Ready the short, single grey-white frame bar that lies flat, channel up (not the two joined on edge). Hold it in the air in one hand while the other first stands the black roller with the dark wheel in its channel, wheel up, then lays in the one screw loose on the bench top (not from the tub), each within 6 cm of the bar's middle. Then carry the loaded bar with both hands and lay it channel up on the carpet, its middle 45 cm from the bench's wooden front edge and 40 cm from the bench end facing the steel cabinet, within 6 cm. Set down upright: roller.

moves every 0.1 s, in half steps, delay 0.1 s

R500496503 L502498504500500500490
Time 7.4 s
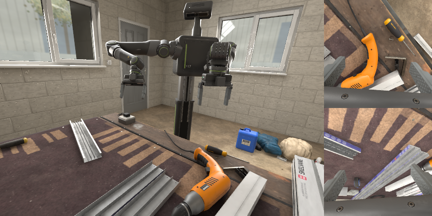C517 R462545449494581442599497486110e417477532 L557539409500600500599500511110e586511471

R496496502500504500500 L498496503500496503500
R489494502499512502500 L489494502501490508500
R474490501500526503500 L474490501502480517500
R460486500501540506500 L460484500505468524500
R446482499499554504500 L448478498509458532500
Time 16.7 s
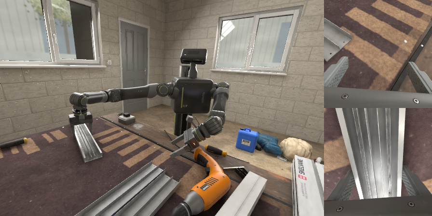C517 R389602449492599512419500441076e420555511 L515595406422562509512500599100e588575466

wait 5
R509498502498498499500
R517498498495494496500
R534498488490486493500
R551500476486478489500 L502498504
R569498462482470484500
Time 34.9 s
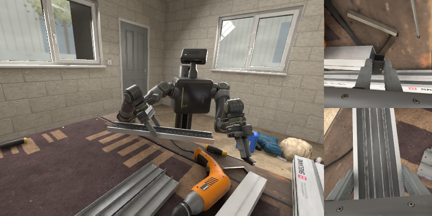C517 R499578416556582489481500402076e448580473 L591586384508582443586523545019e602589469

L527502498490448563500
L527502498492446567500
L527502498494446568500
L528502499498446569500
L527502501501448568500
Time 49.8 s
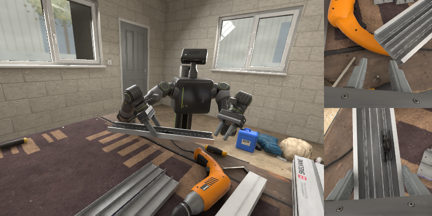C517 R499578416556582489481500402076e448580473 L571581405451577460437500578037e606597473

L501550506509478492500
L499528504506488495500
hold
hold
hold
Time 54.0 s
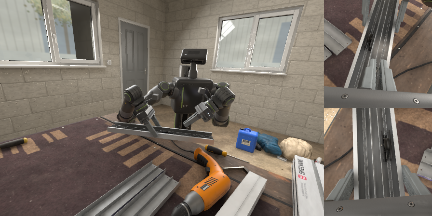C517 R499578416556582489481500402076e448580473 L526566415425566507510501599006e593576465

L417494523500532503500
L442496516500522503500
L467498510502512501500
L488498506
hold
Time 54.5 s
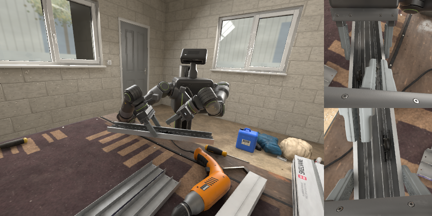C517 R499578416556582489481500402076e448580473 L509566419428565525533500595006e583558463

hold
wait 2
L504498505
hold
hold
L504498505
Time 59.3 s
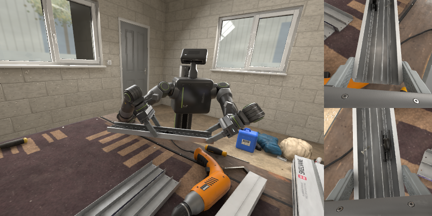C517 R499578416556582490481500402076e448580473 L554577406423562515519500598076e612578461

hold
hold
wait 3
R494498501 L494500505
R484500501499500502500 L484504505
R470504500 L469508504500498500500
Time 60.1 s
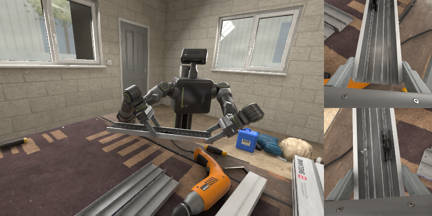C517 R497579416556582490482500402076e447580474 L552578406423562514518500598076e610578461

R456508499499500502500 L456512505
R440514497500498500500 L441516505500498500500
R428520496 L428522506500496500500
R418526495499498502500 L419526504
R415528496499498502500 L416530504498496499500
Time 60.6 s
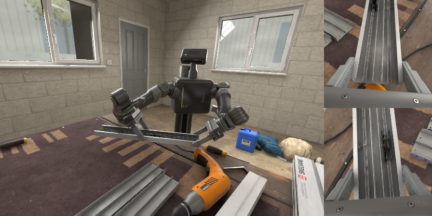C517 R482583415556582492484501401076e441577480 L537583406422562513516500599076e602578463

R415532496499498502500 L416534504
R418536495 L419538504500498500500
R427538497499500502500 L428540503500498500500
R435540496499500502500 L436540502500498500500
R450536497499500502500 L449536501
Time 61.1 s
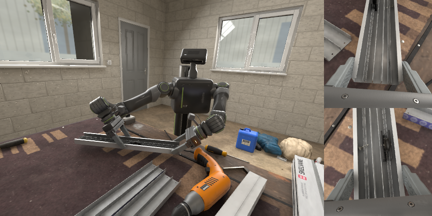C517 R458595413557582493487500401076e436574485 L513594406422562510513500599076e588573466

R461532498 L460532503
R476526499 L475526503
R486520502 L486518505
R496512502 L497510508
R500504503 L501504508498498499520
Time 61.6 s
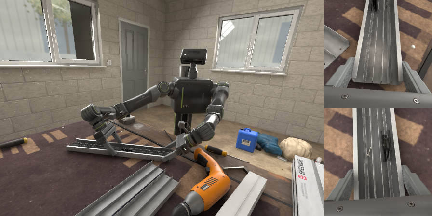C517 R451602412557582493487500401076e436575486 L506601405422562510513500599076e584565465

R503500502
hold
hold
hold
L505498506
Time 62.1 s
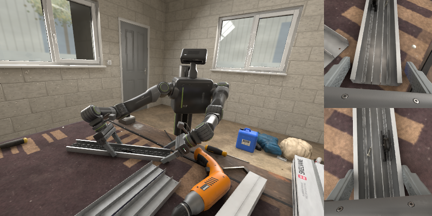C517 R451602412556582493487500401076e436576486 L506602405422562510513501599096e583566465

L506496505
L509490504
R500496503500500503500 L515482506
R496496505 L525468507
R490496507499500504500 L534452505
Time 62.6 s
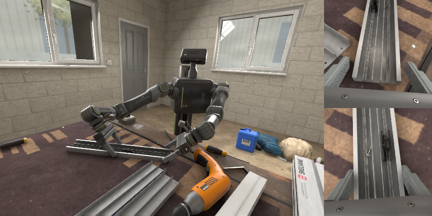C517 R451602412556583493487500401076e436576486 L508598405422562509512501599096e585569466

R474496508500500507500 L538440503
R460496510501502508500 L540438503
R445496513500502510500 L534450501
R434496515500504513500 L523466503
R428496516502504514500 L512480504
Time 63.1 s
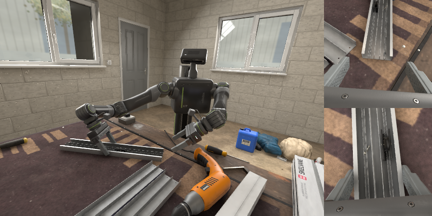C517 R438602414550586493486500401076e434572487 L517585404422562509512501599096e590570464

R431496515502506514500
R439498514502506511500
R446496512501506508500 L502498504
R462496511501504508500
R478498509499504504526
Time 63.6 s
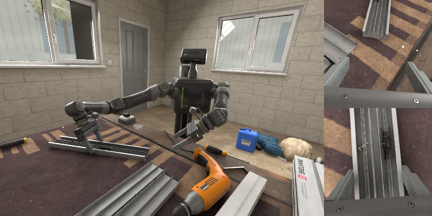C517 R422602417543590492481500402076e432567486 L517584404422562509512501599096e590570464

R491498506
hold
hold
hold
hold
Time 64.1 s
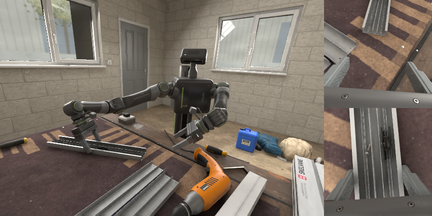C517 R421603417542590491480500402076e432566486 L517584404422562509512501599096e590570464

hold
R502498504502500501500
R502498504
R503490502
R505478504
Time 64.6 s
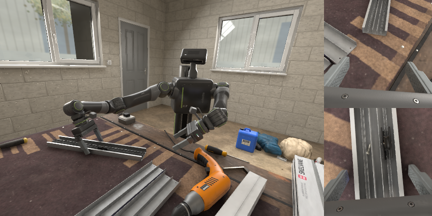C517 R421602417542591492480500402102e432566486 L517584404422562509512501599096e590570464

R507460510
R511446516
R518438526
R526438532
R525450534
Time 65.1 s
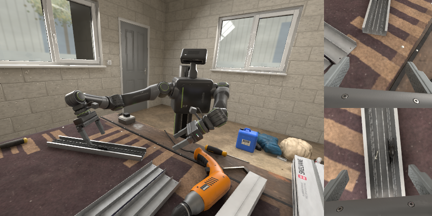C517 R424590421541591492480500402102e430562489 L517584404422562509512501599096e590570464

R521464529
R514480518
hold
hold
R503498502
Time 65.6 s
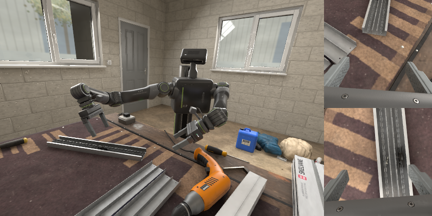C517 R427584425542591492480500402102e425558496 L517584404422562509512501599096e590570464

hold
hold
hold
hold
hold
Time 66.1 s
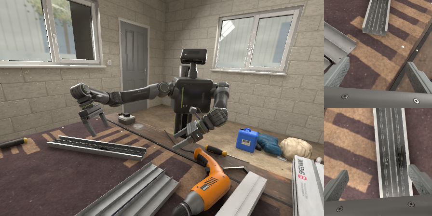C517 R427584425542591492480500402102e426558496 L517584404422562509512501599096e590570464

hold
hold
hold
hold
hold
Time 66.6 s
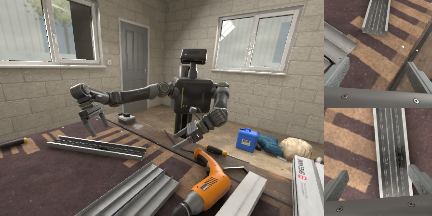C517 R427584425542591492480500402102e426558496 L517584404422562509512501599096e590570464

done
